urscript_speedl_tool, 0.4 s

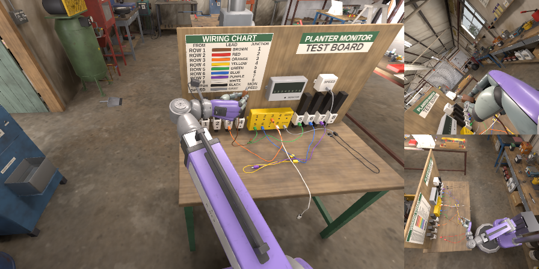R 142 332 565, 62 5 79, 79 2 -62, 0, tips 16 38 121, 16 62 122, 7 33 70, -8 29 64, -17 31 56. Base. Camera 1692, 0 67 74, 100 0 0

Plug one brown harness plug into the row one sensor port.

speedl(in_tool([0.152, 0.078, 0.010, 0.02, 0.07, 0.00]), a=5)
rq_move(254)
set_thumb([0.000, 0.006, -0.005])
set_index([0.001, -0.007, -0.005])
set_middle([0.000, 0.000, 0.000])
set_ring([0.000, 0.000, 0.000])
set_little([0.000, 0.000, 0.000])
set_base([0.000, 0.000, 0.000])
